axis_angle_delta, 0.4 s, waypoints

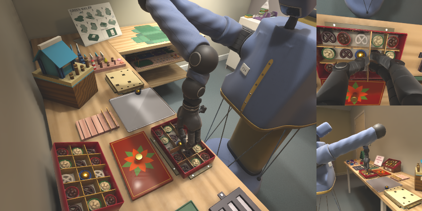R 569 181 64, -1 8 -100, -23 97 8, 0, tips 0 -10 176, 15 9 178, -15 9 178. Base. Camera 855 599 674, -26 -71 -65, -95 31 5

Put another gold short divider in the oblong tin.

position: -0.1 -0.1 -0.9; rotation: 0.84 -0.43 -0.33 0.1; thumb: 0.0 1.7 -0.9; index: 0.0 -1.4 -0.6; middle: 0.0 -1.4 -0.6
base: 0.0 0.0 0.0
